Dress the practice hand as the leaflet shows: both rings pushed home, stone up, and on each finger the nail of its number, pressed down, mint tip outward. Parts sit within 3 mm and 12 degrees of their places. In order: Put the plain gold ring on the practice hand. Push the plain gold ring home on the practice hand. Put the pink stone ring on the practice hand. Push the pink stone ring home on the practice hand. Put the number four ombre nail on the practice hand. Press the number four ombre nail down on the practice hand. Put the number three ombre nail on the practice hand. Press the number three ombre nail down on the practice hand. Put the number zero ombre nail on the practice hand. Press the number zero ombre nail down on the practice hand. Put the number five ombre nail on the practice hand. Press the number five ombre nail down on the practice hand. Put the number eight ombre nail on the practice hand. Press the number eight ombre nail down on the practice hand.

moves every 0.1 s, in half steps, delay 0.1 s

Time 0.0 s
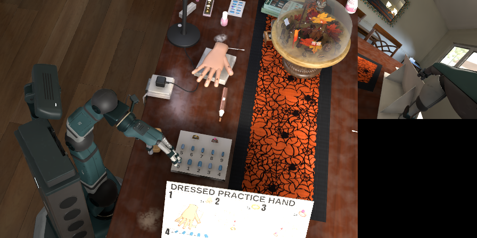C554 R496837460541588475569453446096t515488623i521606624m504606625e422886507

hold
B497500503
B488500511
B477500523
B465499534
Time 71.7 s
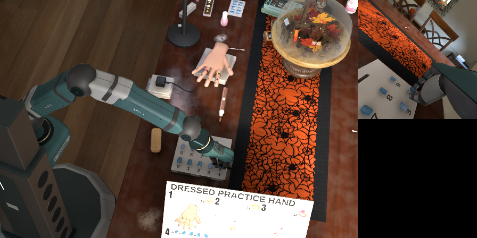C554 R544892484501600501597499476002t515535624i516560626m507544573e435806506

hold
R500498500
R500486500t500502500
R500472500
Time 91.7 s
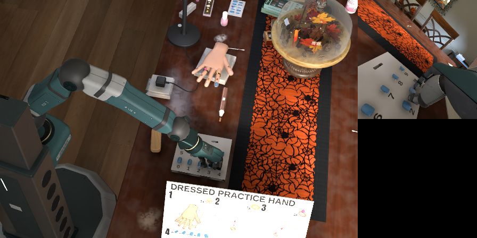C554 R536896486501600501597499476009t515530625i515564626m507544574e430802507

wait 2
Rt500507500i500494500
hold
Ri500494500
Rt500502500i500495500
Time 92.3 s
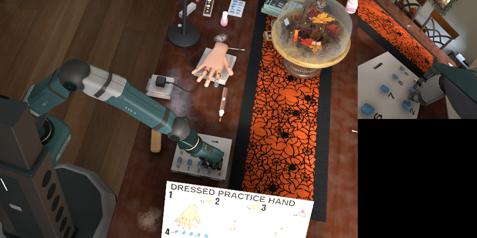C554 R536896486501600501597499476003t515534625i515560626m507544574e430802507

Rt500503499i500497499m500500499
hold
Rm500500498
R500504500
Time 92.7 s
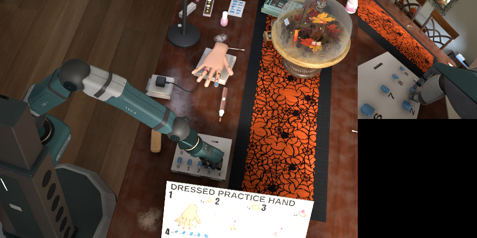C554 R536896486501600501597499476003t515534625i516559626m507544572e430802507

hold
R500504500
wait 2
R500500500
R500498500
R500492500
R500488500
R500482500
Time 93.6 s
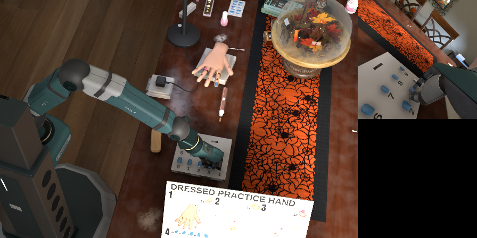C554 R536894486501600501597499476003t515534625i516559626m507544572e430801507

R500482500
R500488500
R500496500
hold
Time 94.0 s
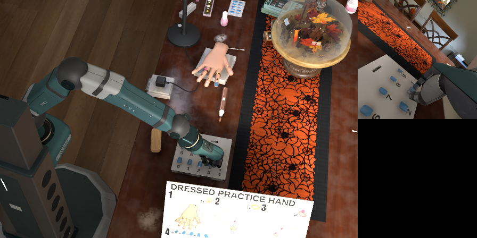C554 R536892486501600501597499476003t515534625i516559626m507544572e429801507

hold
R500486500
R500472498
R500456498
R498448498
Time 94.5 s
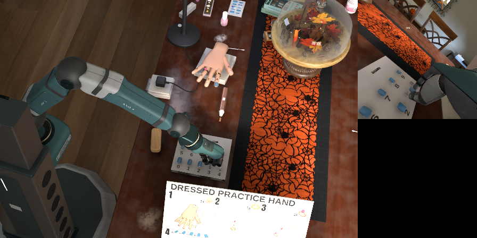C554 R536887486501600501597499476003t515534625i516559626m507544572e427799507

R496438485502504500500
R493436467502510498500
R487452448504516499500
R485472435506520499500
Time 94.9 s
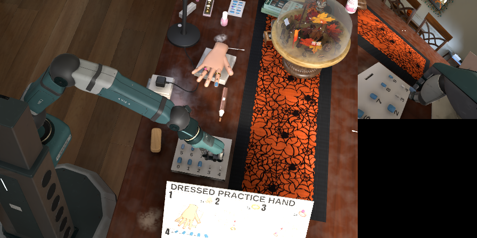C554 R534875481502600502596498471003t515534625i516559626m507544572e423797506

R483488435506520499500
R482496441504518499500
R485500451504514499500
R487500462502512498500
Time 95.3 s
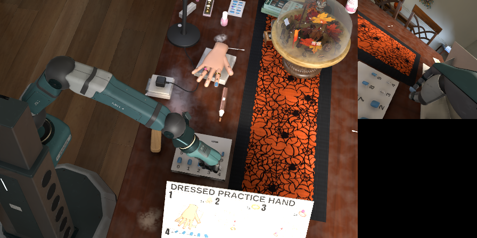C554 R531873468504600506590499457003t515534625i516559626m507544572e421797503

R493500477
R495500489500502500500
hold
R500500500
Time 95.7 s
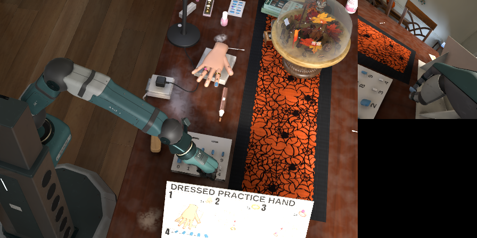C554 R530873465504600507589499454003t515534625i516559626m507544572e421797502

hold
B506500502
B515500505
B526500508
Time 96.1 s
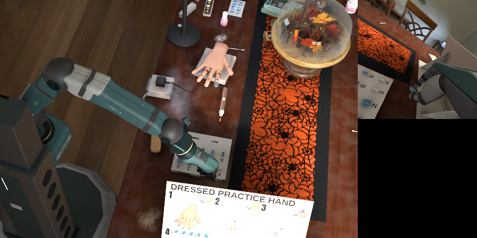C554 R531873468504600507589499455003t515534625i516559626m507544572e422797505

B536500511
B546501514
B554501517
B560501518
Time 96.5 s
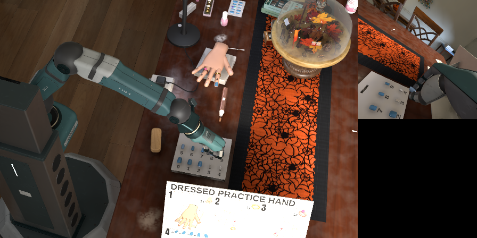C554 R539873497504600507591499459003t515534625i516559626m507544572e428797525

B564501519
R500500502 B567501521
B568501522
B567501522
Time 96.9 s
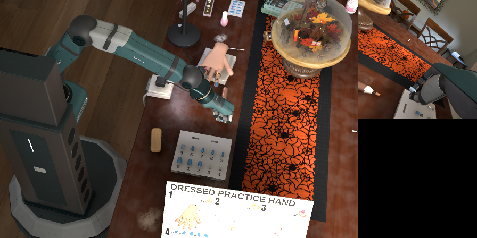C554 R547873530503600507593499464003t515534625i516559626m507544572e435797555

B564501521
B560501519
B554501517
B546501514
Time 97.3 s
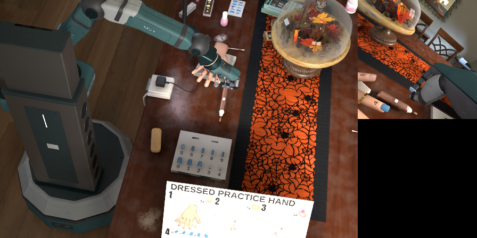C554 R554873568503600507595499470003t515534625i516559626m507544572e440797583

B537501511
B527500508
B516500504
hold
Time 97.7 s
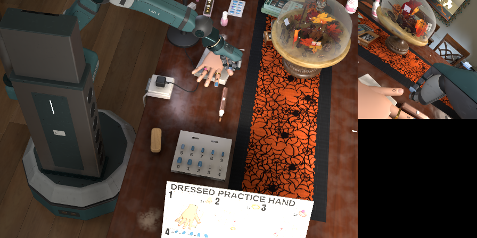C554 R555873581503600507596499472003t515534625i516559626m507544572e442797597

R500500498
hold
hold
R484500488500502500500
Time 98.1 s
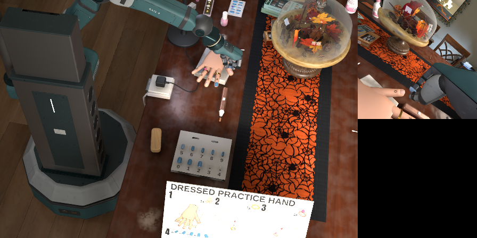C554 R556873581503600507596499472003t515534625i516559626m507544572e442797597

R465500473500506500500
R449498463500510500500
R441500457500512500500
R439502457500512500500
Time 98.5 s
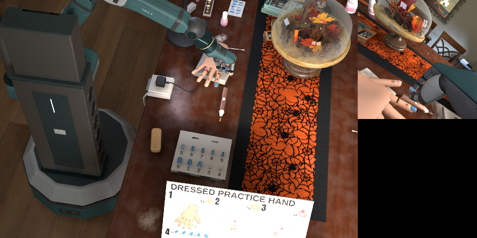C554 R546873574504600507594499466003t515534625i516559626m507544572e434793596

R441502459500510500500
R446504466500508500500
R454510471500508502500
R469518479500506502500
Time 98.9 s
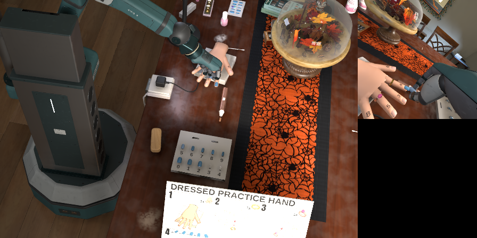C554 R534874567505600507592499460003t515534625i516559626m507544572e426789596

R482520487
R491514493
hold
hold
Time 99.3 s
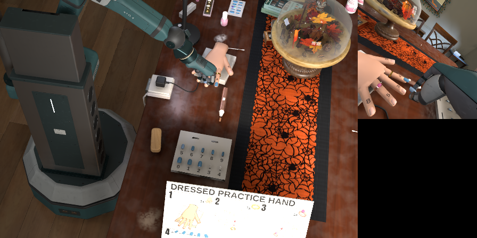C554 R532877565504600507591499459003t515534625i516559626m507544572e425789596

hold
R505514511500498500500
R509528519500496500500
R508532515500496500500
R503524506
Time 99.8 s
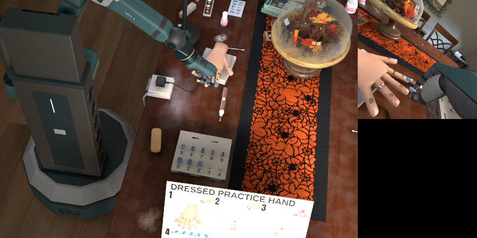C554 R533882568504600507592499461003t515534625i516559626m507544572e428790595

R500514502
hold
hold
hold
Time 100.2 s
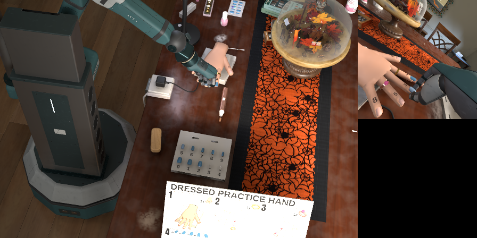C554 R533883568504600507592499461003t515534625i516559626m507544572e429790595

hold
R500502500
hold
R500504500
hold
Rt501502499i500498499
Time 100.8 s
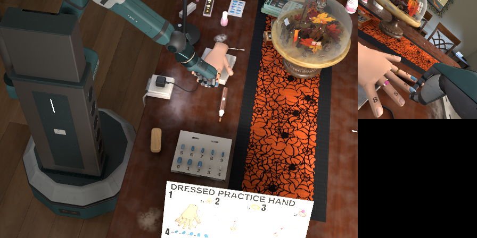C554 R533884568504600507592499461003t515534625i516559626m507544572e429791595

Rt500501500i500499500
Rt500499500i500501500
Rt500497500i500503500
Rt500495500i500505500
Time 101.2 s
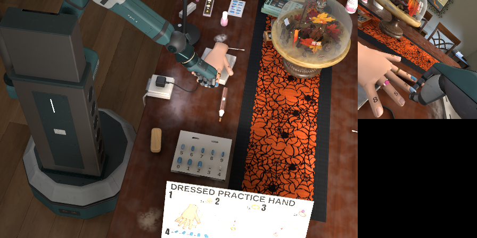C554 R533884568504600507592499461005t515532625i516561626m507544572e429791595

Ri499505500m500500501
Rt500498500
Ri499501500
Rm500500501
R500496500i500499500
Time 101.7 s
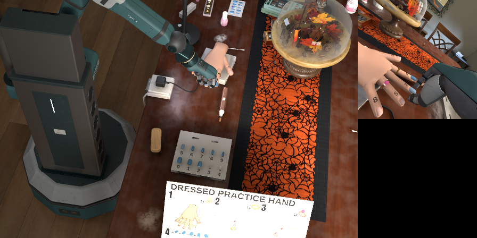C554 R533884568504600507592499461010t515529625i515564626m507544573e429791595

R500490500
R501484504
R503484508
R503488508
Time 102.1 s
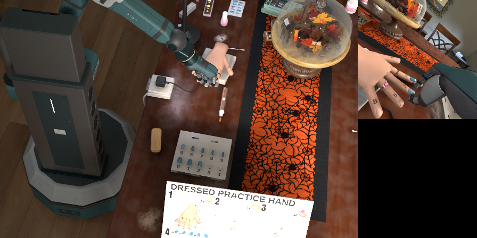C554 R534881569504600507592499461010t515529625i515564626m507544574e428790596

hold
R500500500500500500500
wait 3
Rt500506500i501493500
hold
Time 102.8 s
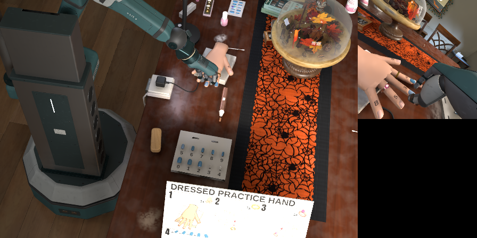C554 R534881569504600507592499461008t515530625i515563626m507544574e428790596

Rt500506500i501493500
Rt500506499i501493499
Rt500506499i501493499
Rt500505500
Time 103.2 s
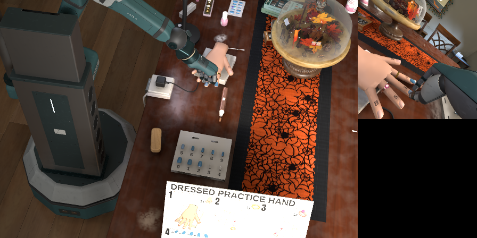C554 R534881569504600507592499461000t515539624i517553625m507544574e428790596

R500502500t500504500
R500506500t500504500
R500508500t501504499i501496499
R500508500t501504498i501495498m500499498
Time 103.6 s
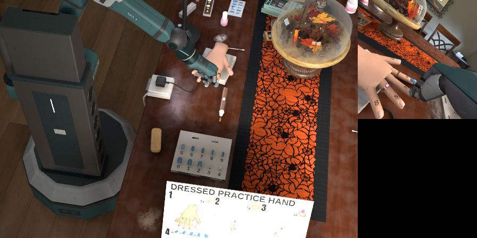C554 R534882569504600507592499461000t515540625i517552626m507544574e428790596

R500506500i501494498m500500497
R500506500t501508497i501491497
R500506500t501507498i501492498m500500497
Rm500500497
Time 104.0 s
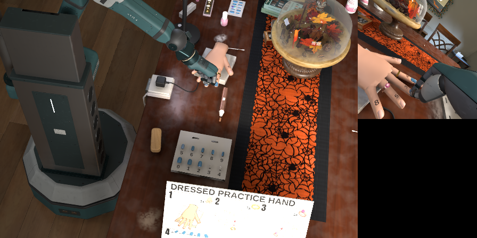C554 R534882569504600507592499461000t515540624i517551625m507544570e429790596

Rm500500497
Rt501508498i501493498
R498506502t501509498m500500498
hold
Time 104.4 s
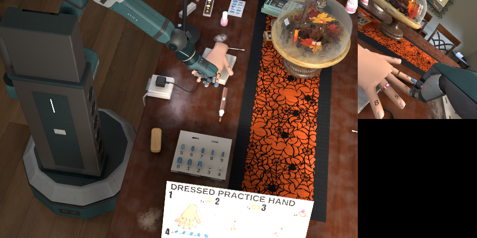C554 R534882569505600507592499461000t515540625i517551625m507544568e428790596

Ri501492497
hold
hold
R500500500
R500492500
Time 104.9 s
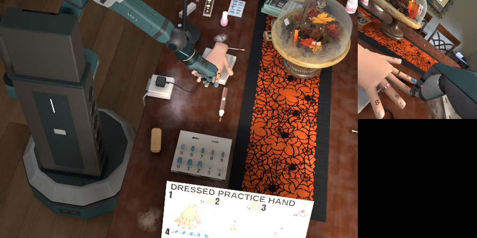C554 R534882569504600507592499461000t515541625i517551625m507544567e428790596

R500480500i501492497
R500468500
R500458500498498500500t501504498i501497499m500500502
R500450500498496502500t500495499i499507500m499500505
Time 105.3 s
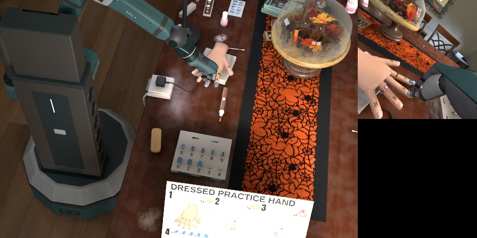C554 R534875569504600507593499462000t515540625i517552626m507544568e426789596

R500440502496494501500t500488500i499511500m499500506
R500432502494490501500t500488500i498514501m500500506
R500438502494490503500i499510500m500500502
R502446500494490503500m500500501
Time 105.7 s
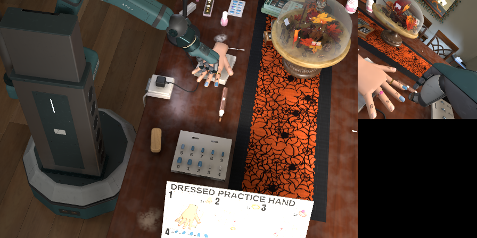C554 R534863569502600503594499467009t515529624i515564626m506544574e422788598

R502454500494492501500
R500464502496494501500
R500480502498496502500
hold
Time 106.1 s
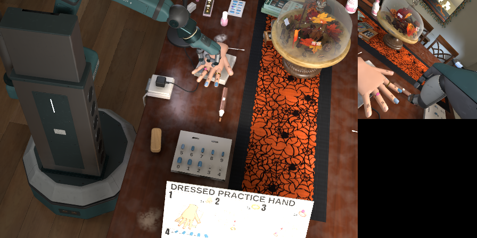C554 R534855569501600500596499472011t515528624i515565625m506544574e421788598

hold
hold
B498500499
B491500497
R500500498 B480500494
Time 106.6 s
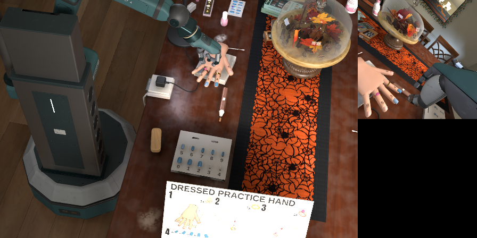C554 R534855568501600499596499472011t515528624i515565625m506544574e421788597

B469500490
B459501487
B451501485
B444501484
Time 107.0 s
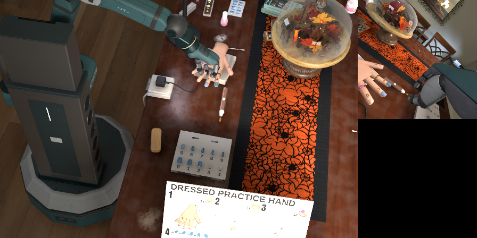C554 R530855546501600500595499469011t515528624i515565625m506544574e418788579

B438501483
B434501481
B432501481
B431501480
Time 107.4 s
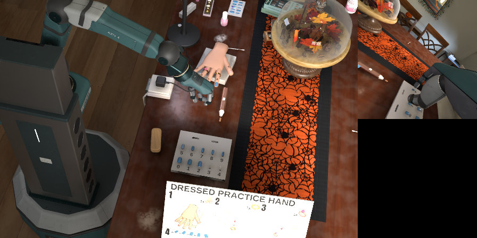C554 R524855516501600500593499464011t515528624i515565625m506544574e413788551

R500500500 B433501480
B437501481
R500500502 B442501483
B448501485
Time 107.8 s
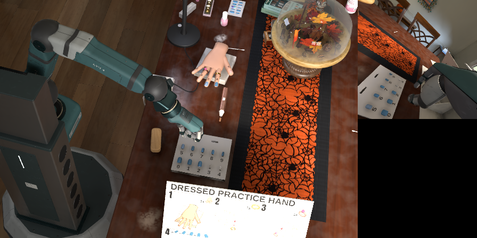C554 R515855482501600500591499459011t515528624i515565625m506544574e406788523

B456501488
B465501491
B476500494
B487500498
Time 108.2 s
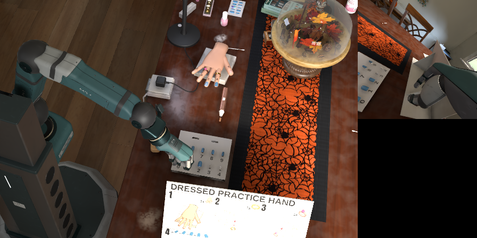C554 R507855459501600500589499455011t515528624i515565625m506544574e401788508

hold
hold
hold
hold
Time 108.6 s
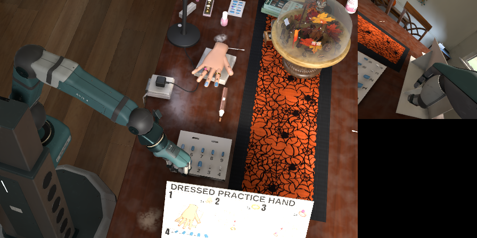C554 R507855458501600500589499455011t515528624i515565625m506544574e401788507

hold
hold
R507512521500496500500
R516526545500490500500
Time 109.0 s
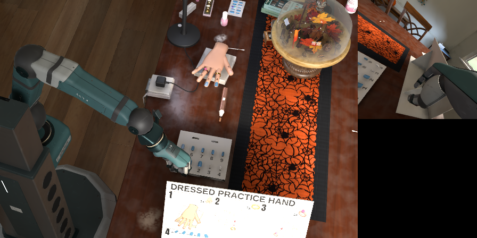C554 R508856459501600500590499456011t515528624i515565625m506544574e401788507

R523536568500486500500
R525542580500484500500
R526550588500482500500
R524556588500482500500
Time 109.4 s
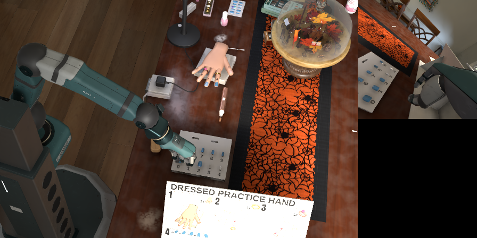C554 R513867477501600500595499469011t515528624i515565625m506544574e404788509

R519562579500484500500
R513566566500488498500
R508566546500492498500
R504562527500496500500
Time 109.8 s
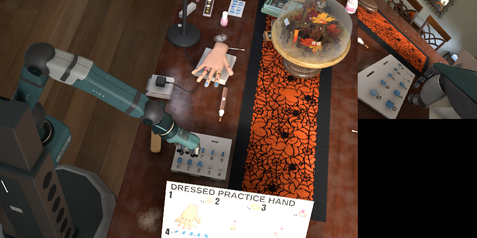C554 R516881489501600500597498477011t515528624i515565625m506544574e408789510

R502554514500498500500
R501542508
R499522504500500500500
R500506500
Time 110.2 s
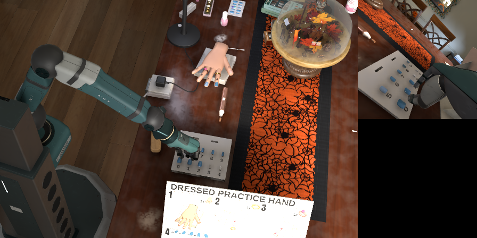C554 R516888490501600500597499478011t515528624i515565625m506544574e412791510

hold
R500500500
R498502502
R483508504
R469516506500502500500
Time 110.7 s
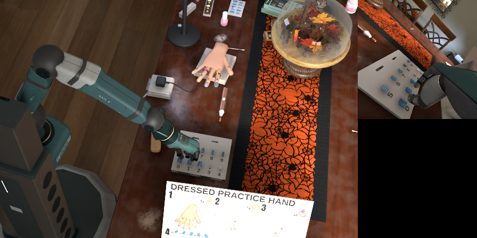C554 R515889490501600500597499478011t515528624i515565625m506544574e411791510

R467524503502502500500
R475530503
R488526502
R496520501
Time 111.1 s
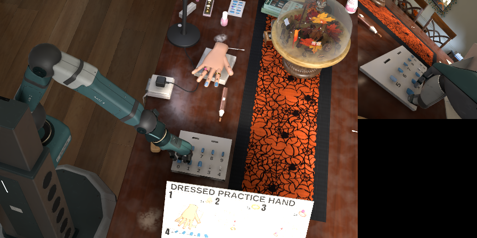C554 R509894491501600500597499477011t515528624i515565625m506544574e410790510

R500512500500500500500
hold
hold
Rt500505500i500496500
hold
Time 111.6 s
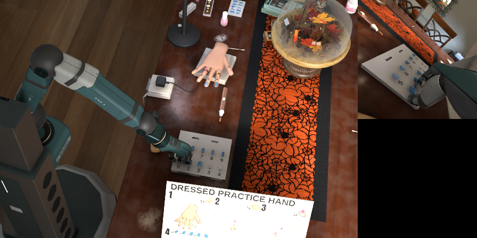C554 R509896491501600500597499477011t515528624i515564625m506544574e411790510

Rt500505500i500496500
Rt500505500i500495500
Rt500505500
Rt500501500i500499500
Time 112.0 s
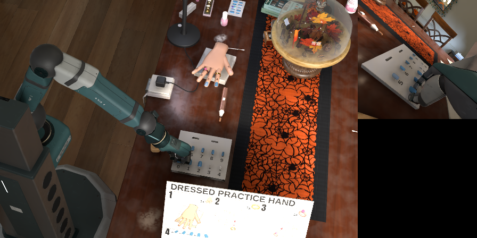C554 R509896491501600500597499477005t515532625i515560626m506544574e411790510

Rt500501499
R500504500m500500499
hold
R500504500
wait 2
R500500500m500499499
R500496500
R500492500
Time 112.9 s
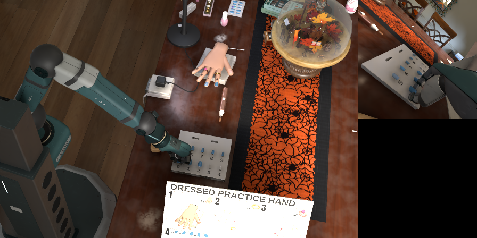C554 R509896491501600500597499477005t515532624i515560626m506544573e411790510

R500488500
R500484500i500499500
R500482500t500501500
R500488500t500503500i501495500m500500502
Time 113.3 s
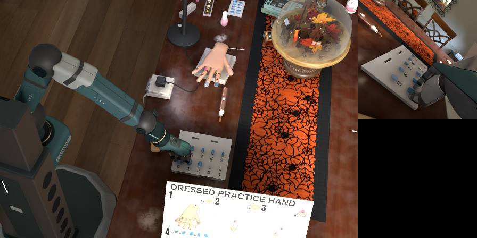C554 R509892491501600500597499477003t515533624i516559626m506543572e409790510

Rt500504500i501495500
Ri501494500
Rt500503501i501494500
Rt500499500i500498500
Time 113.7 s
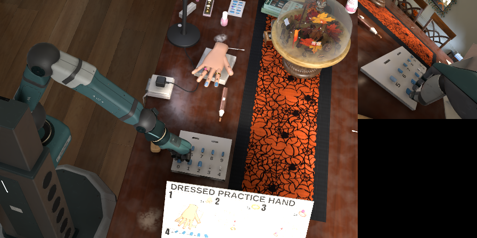C554 R509892491501600500597499477000t515537624i517554626m506543574e409790510

Rt500491500i498513500
Ri498516501
Rt500493500i499512500
Ri500504499
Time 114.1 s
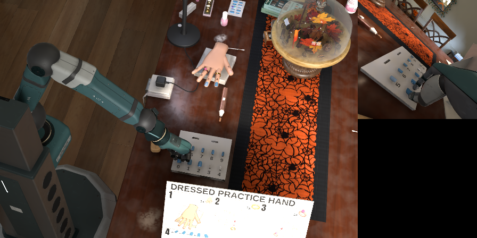C554 R509892491501600500597499477009t515530624i515564626m506543574e409790510

Ri500500499
hold
hold
R500506500
R500516500498498500500
